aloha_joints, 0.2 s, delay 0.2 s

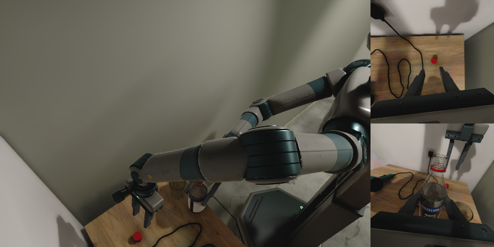R joints 53 -19 -79 81 -139 38 9, 430 504 1072, 8 92 -39, 100 -9 0, 70. L joints -32 132 -11 89 123 -46 81, 534 690 1115, 6 21 -98, 99 -17 2, 48. Torso joints 829. Camera 243 859 1917, 38 -57 -73, -83 -56 0
[-0.562, 2.306, -0.193, 1.556, 2.141, -0.804, 1.406, 0.38, 0.917, -0.338, -1.374, 1.412, -2.430, 0.670, 0.165, 0.55, 0.829]

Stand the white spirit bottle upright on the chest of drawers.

[-0.290, 2.386, -0.198, 1.869, 1.833, -0.914, 1.720, 0.38, 0.917, -0.338, -1.374, 1.411, -2.430, 0.670, 0.166, 0.54, 0.830]
